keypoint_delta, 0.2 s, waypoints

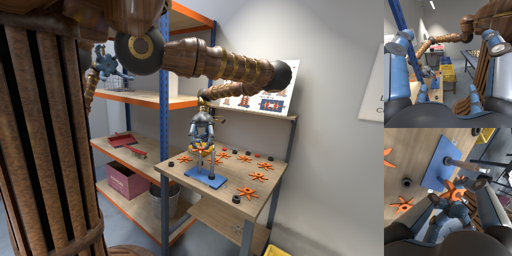R 57 341 847, -6 89 -46, -77 -33 -54, 0, tips 0 22 147, 39 -4 181, 0 34 180, 27 1 109. L -408 -54 1000, 73 -5 -69, -53 -67 -52, 195, tips 0 110 179, 110 0 179, 0 -110 179, -110 0 179. Base. Camera 495, 1 28 96, 100 -4 0

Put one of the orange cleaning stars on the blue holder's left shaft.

R500538500501500500501500500t500504495i495503499m504495498r499499504 L500500500501500500501500500 B500500500
